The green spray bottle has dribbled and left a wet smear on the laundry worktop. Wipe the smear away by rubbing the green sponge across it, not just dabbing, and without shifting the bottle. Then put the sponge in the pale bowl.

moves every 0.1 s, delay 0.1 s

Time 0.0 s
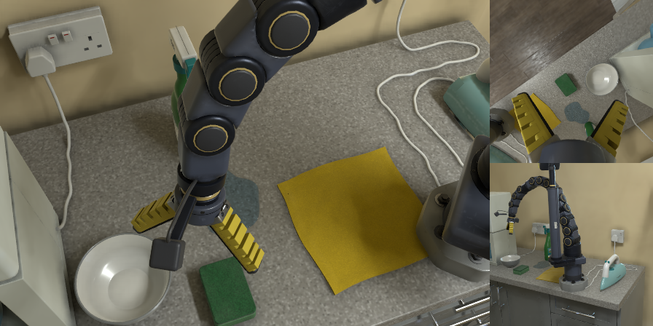C556 R485630310489596476407498536088e528555337

hold
R501501500503494502500
R502503500507484505500
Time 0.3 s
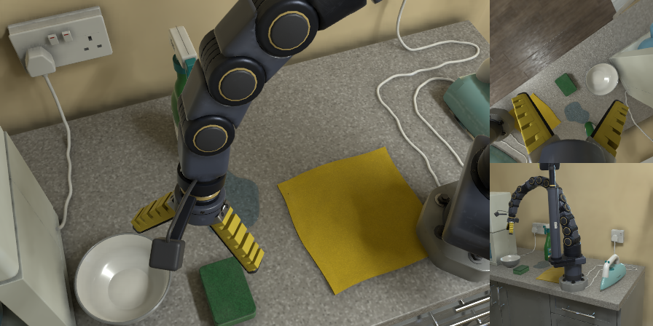C556 R485631310488597478404495529088e529555336

R503506501511473507500
R503509501515464508500
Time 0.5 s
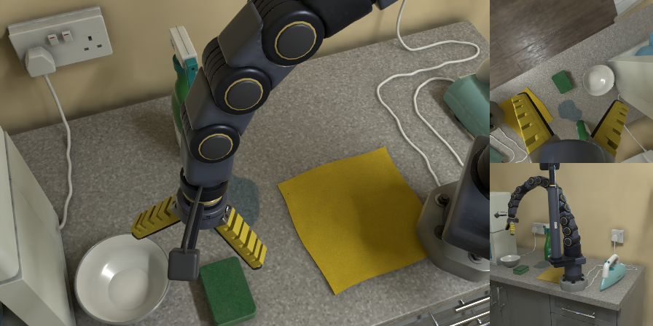C556 R485632310487598483401489512088e529555334

R503510501518458508500
R504511501519456507500
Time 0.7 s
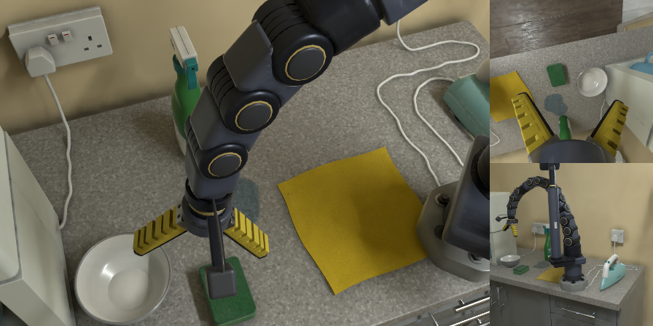C556 R486634310485599492404484479088e530556329

R504511501520455505500
R504512501521455502500
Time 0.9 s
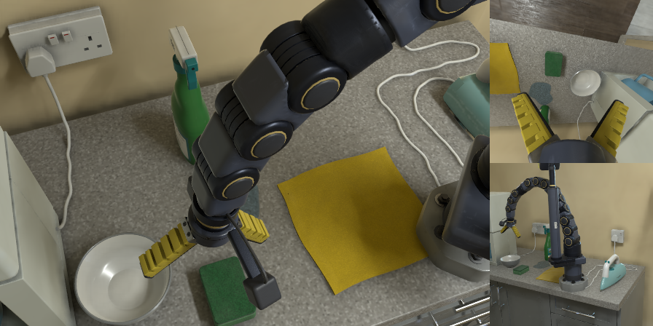C556 R487637310482598501417486445088e531557325

R504513501521455499500
R504513502521456497500
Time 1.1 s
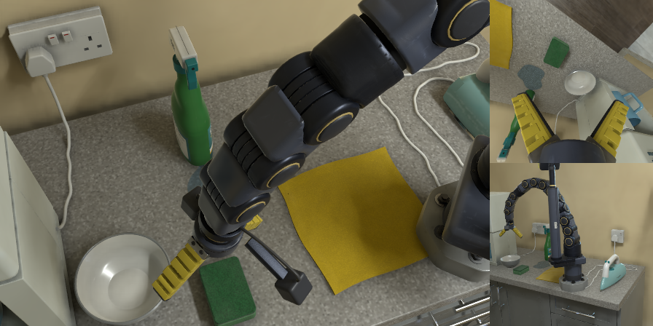C556 R488640311480597511441497419088e531559320

R504514502522456495500
R504515501522456493500e499513482
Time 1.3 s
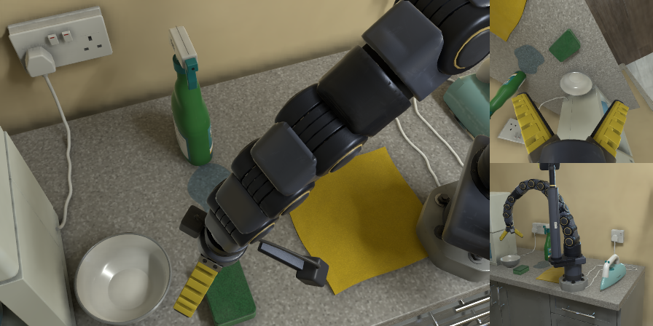C556 R489643311478595520471514405088e532561315

R503515501522457491500
R503516501523458490500
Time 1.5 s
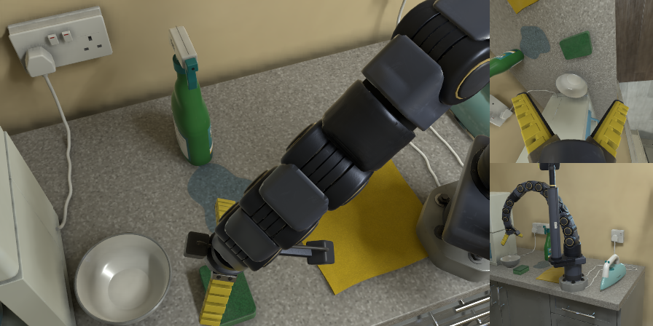C556 R490647311475592531513535407088e531564312

R503517501523458488500
R504518500524459485500
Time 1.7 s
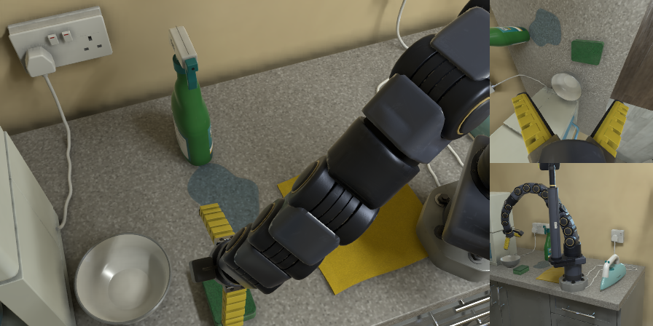C556 R490650311473589537537545419088e531568307

R504520501524460483500
R504521501525461481500
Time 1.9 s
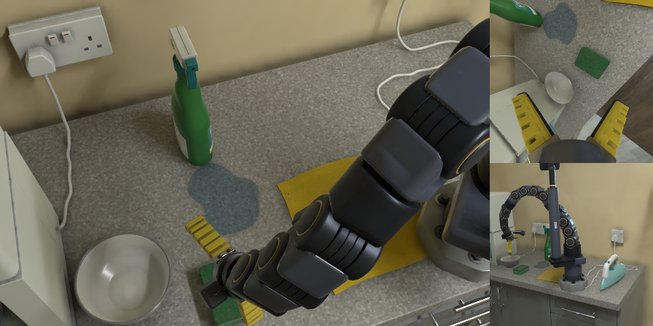C556 R491654311471585545565552444088e531572302

R505524502525463480500
R505526501525465479500
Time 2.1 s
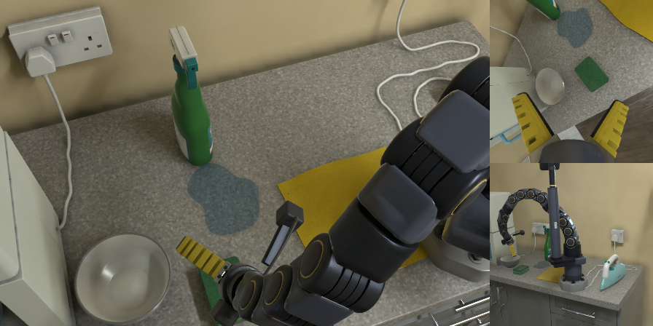C556 R492660312470579553584548476088e530579296

R505526501523468479500
R505527501521472479500
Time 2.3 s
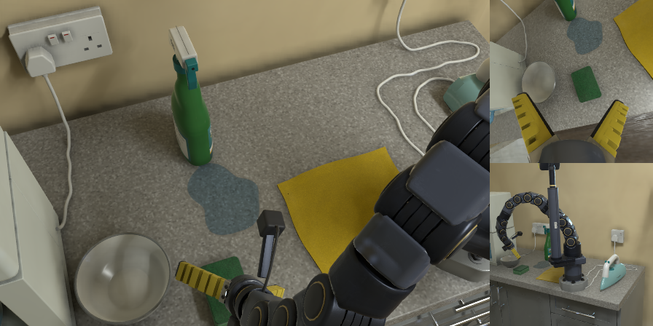C556 R494667312468573561594531512088e530586292

R504526501518477482500
R504525501515482485500
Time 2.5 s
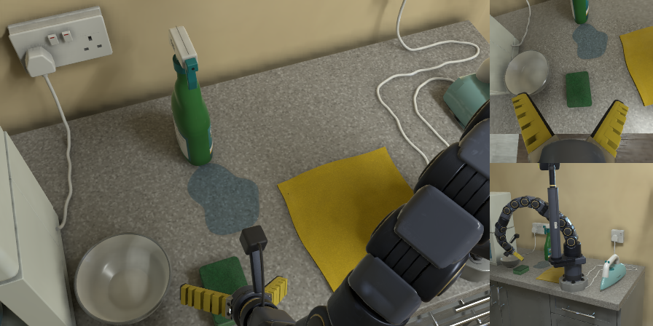C556 R494672312467570564594519527088e529592288

R504521501512486488500
R503518501509490490500
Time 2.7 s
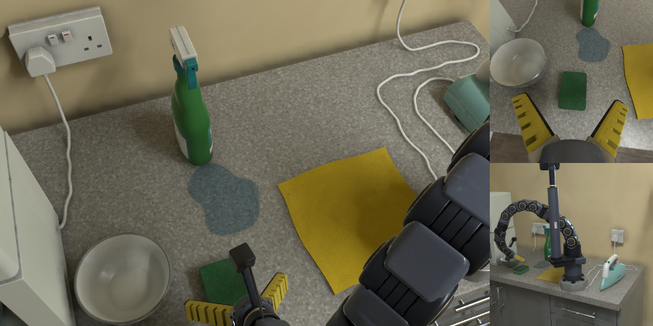C556 R495677312467567567592507539088e529598285

R502511501505494494500
R501505501
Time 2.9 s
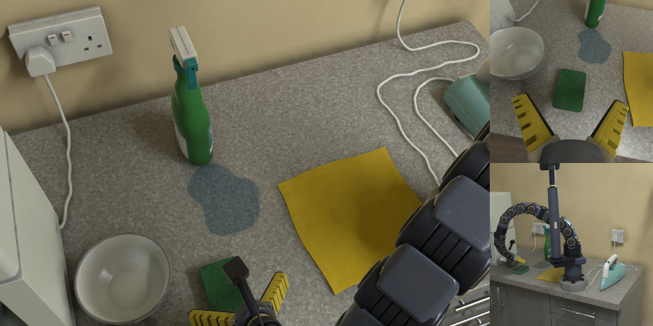C556 R496680313466565568590500544088e529601284

hold
hold
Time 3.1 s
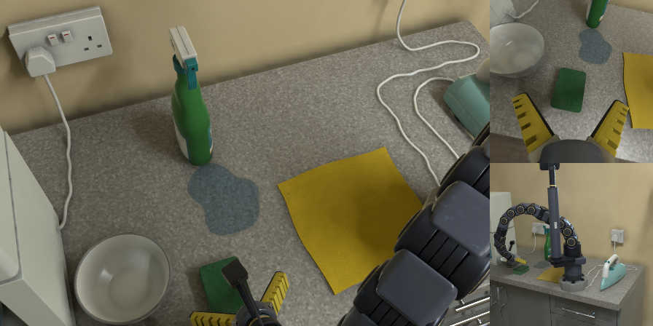C556 R495680313466565568590500544088e529601284

R500501501
R496510507
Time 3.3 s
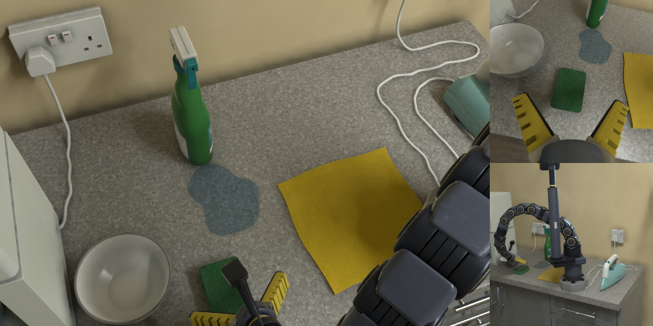C556 R495680313467565568590500544088e529602284

R492520514
R491525516
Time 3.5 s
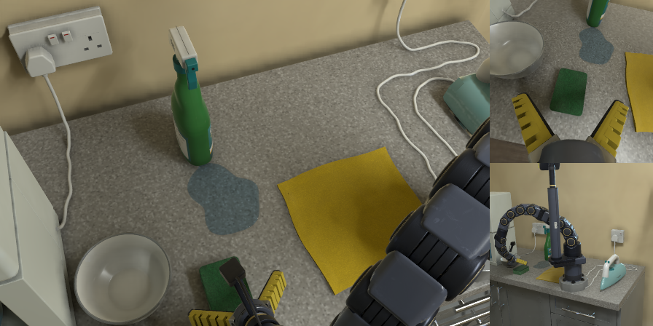C556 R494684316467565568590500544088e526606285

R492524513500500500491
R495520508
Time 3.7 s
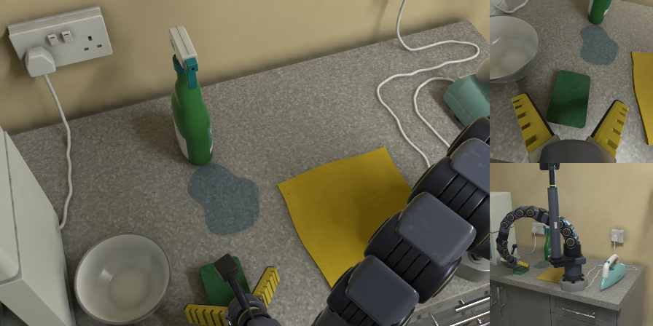C556 R492690319467565568590500544088e523611287

R497514503500500500460
R498507501499500500460
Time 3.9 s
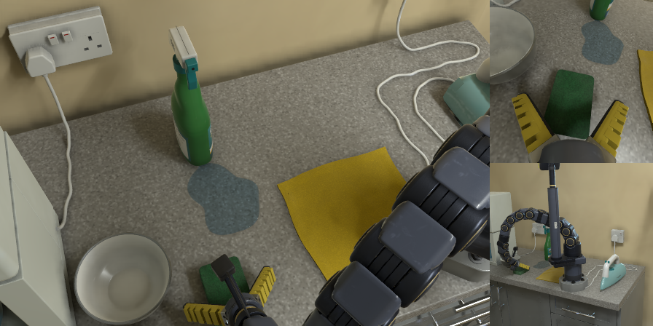C556 R491693320467565569590500544088e522614287

R499504501499500500460
R500502501500500500460
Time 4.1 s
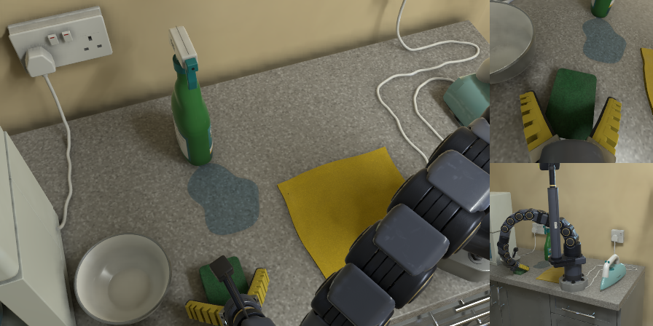C556 R491694320467565568590500544058e522615288

R500501501500500500490
R500501501500500500490
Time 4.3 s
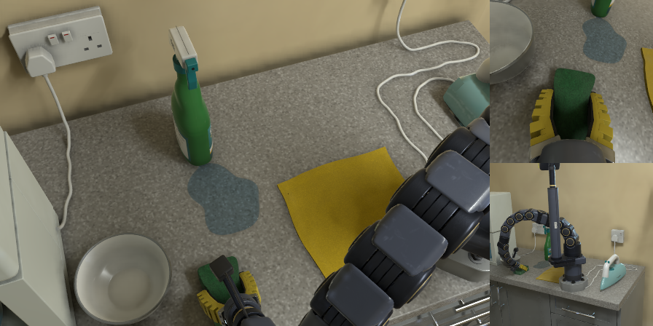C556 R491694320467565568590500544051e522615288

R500501501500500500490
R500501500500500500490
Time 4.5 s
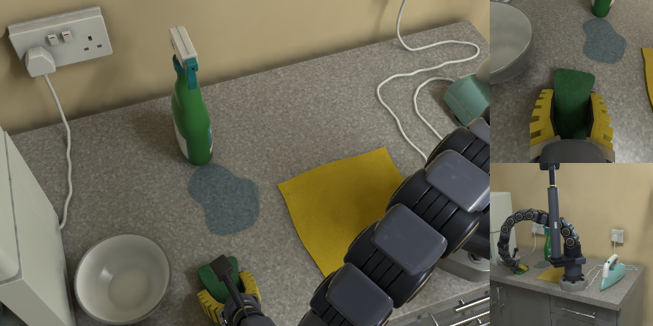C556 R491694320467565568590500544043e522615288

R500501500500500500490
hold
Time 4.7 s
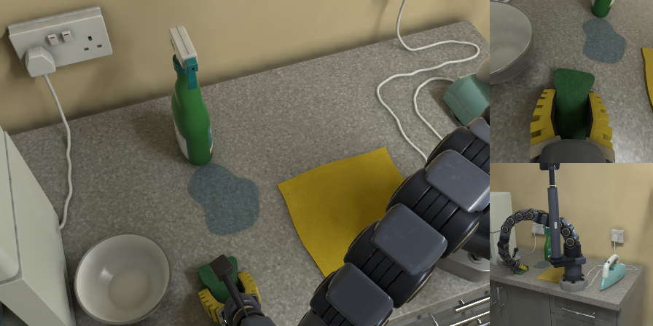C556 R491694320467565568590500544039e522615288

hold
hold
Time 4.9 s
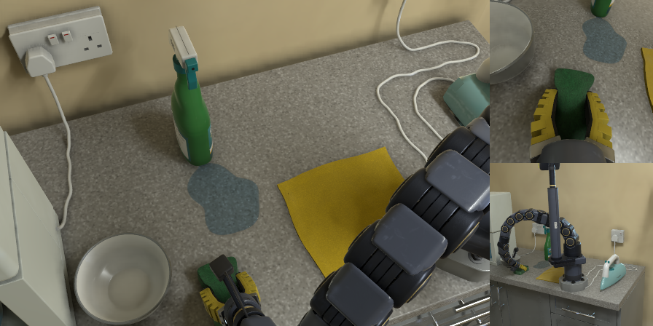C556 R491694320467565568590500544038e522615288

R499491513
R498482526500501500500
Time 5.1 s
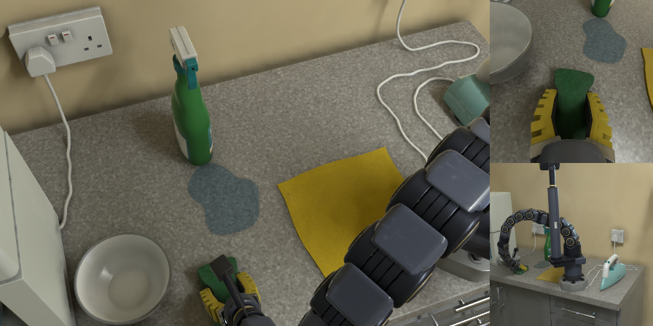C556 R491691324467566568590500544041e522613289

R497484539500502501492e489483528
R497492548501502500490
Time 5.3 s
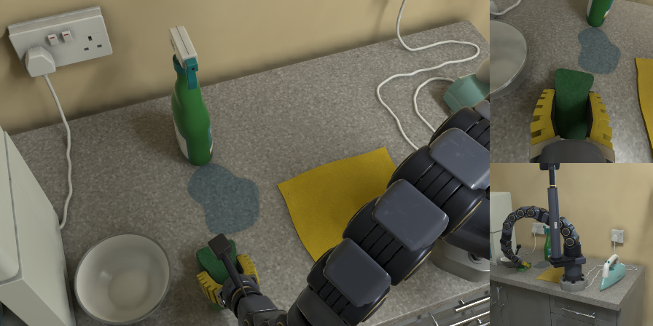C556 R490688333468565569591500542045e519609295

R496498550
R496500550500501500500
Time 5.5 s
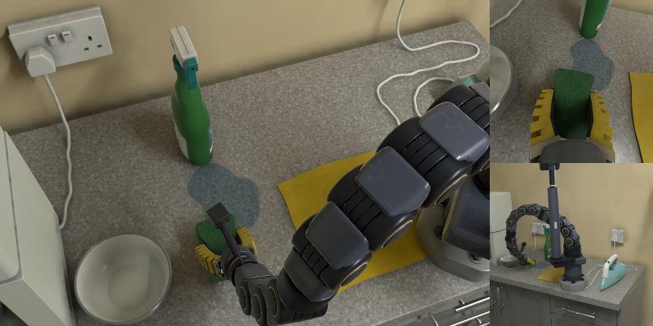C556 R489688342468565569591500542047e516608303

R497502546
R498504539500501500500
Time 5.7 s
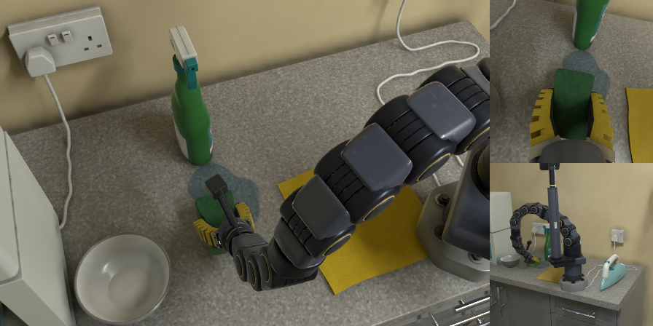C556 R489689352469565569591500541049e514609310

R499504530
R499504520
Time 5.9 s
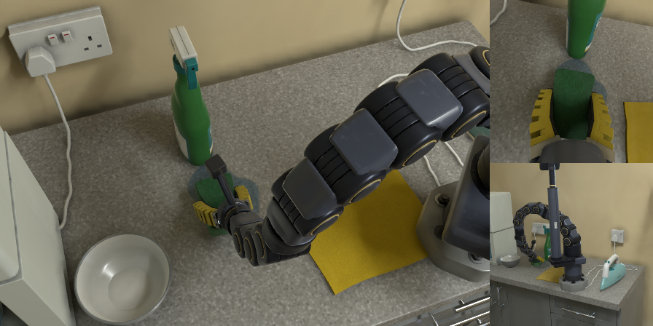C556 R488690360469565569591500541050e513610314

R499502510
hold
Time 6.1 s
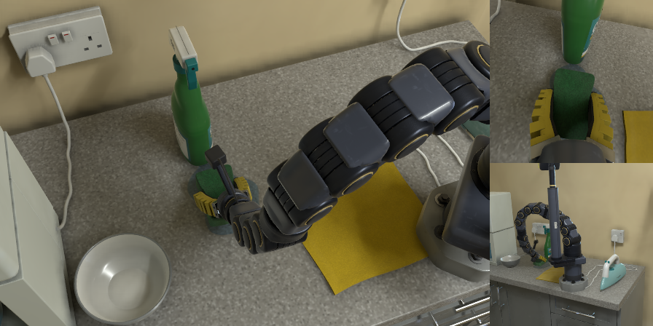C556 R488690362469565569591500541039e512611316

hold
R500500499500500500492
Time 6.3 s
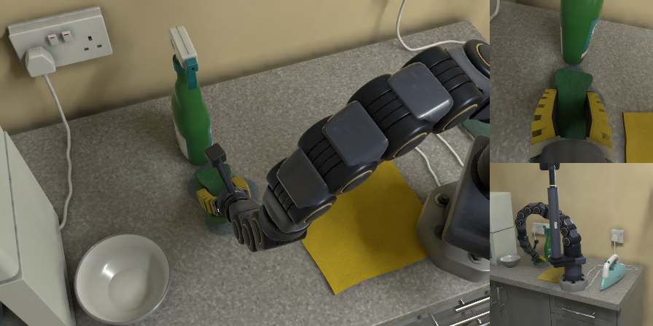C556 R488690362469565569591500541038e512611316

hold
R500500500
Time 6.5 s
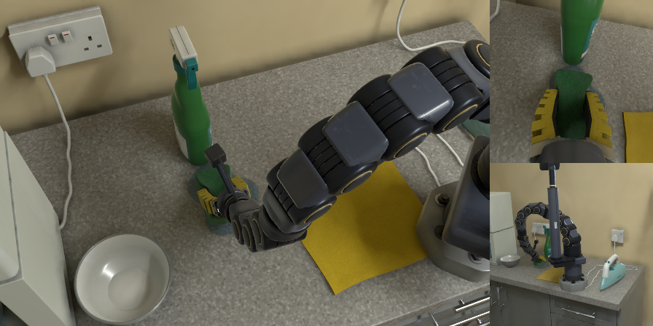C556 R488690362469565569591500541035e512611316

hold
hold
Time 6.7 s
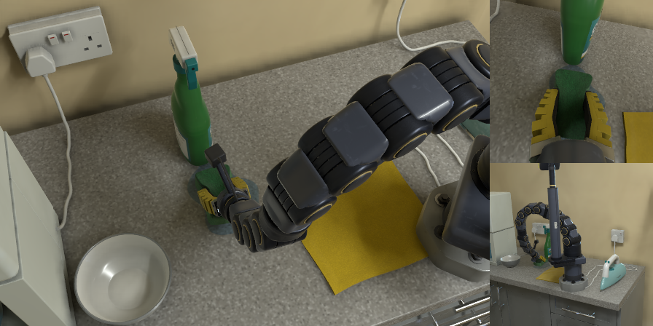C556 R488690362469565569591500541035e512611316

hold
R500500500500500500507
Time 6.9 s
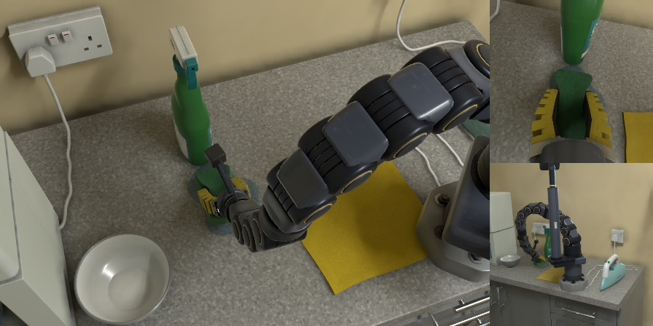C556 R488690362469565569591500541035e512611316

hold
hold
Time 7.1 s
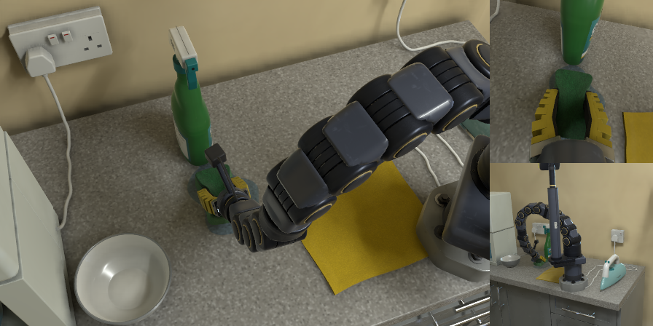C556 R488690362469565569591500541036e512611316

hold
R496500509
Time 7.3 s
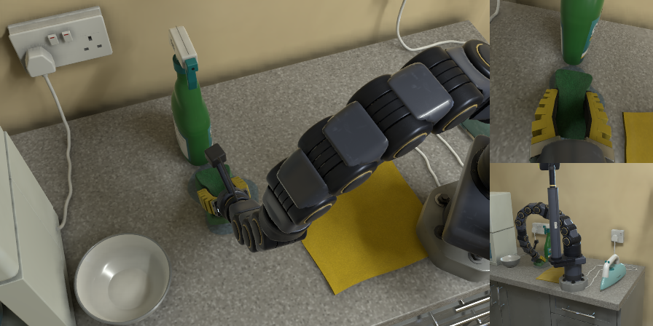C556 R488690362469565569591500541036e512611316

R493501517
R493503517
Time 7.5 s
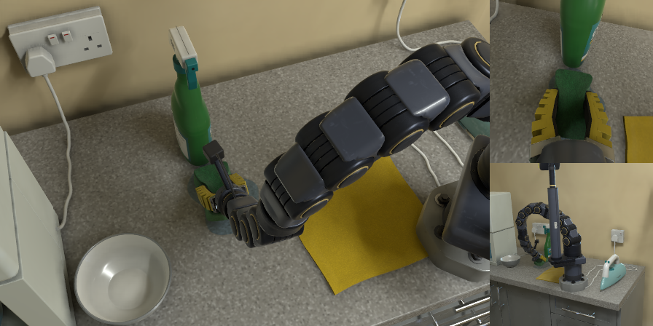C556 R486690366469565569591500540036e511611320

R495506514
R497509509
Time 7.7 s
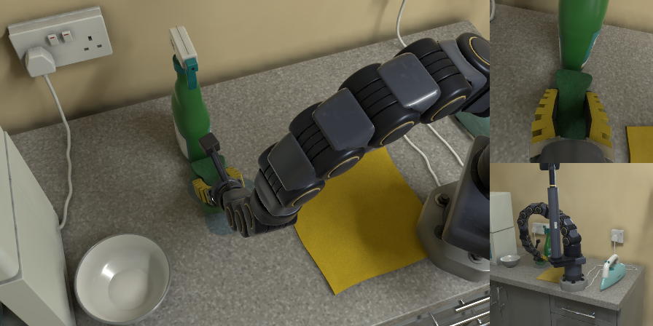C556 R485692369469565570591500540036e510612323

R499510503
R497507499
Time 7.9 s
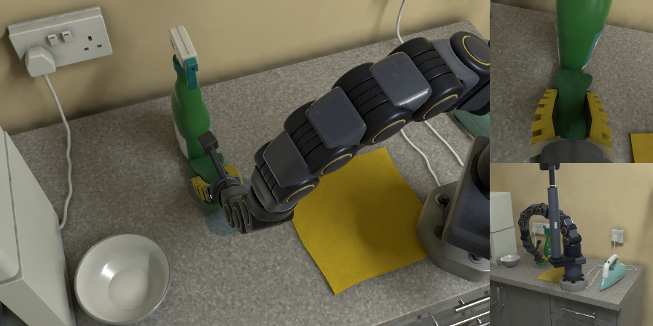C556 R485694370469565570591500540036e509614324

R494504498500500500504
R491503496
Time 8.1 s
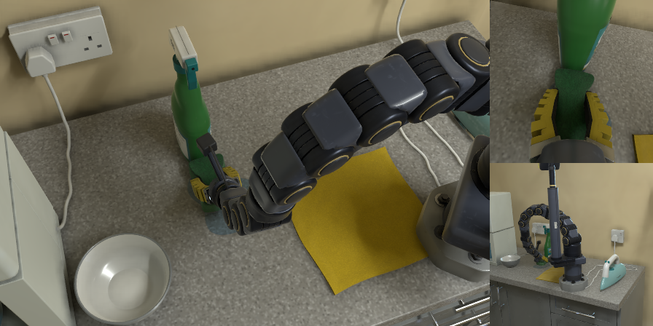C556 R484694369469565570592500540035e508615324

R487502493
R482502490
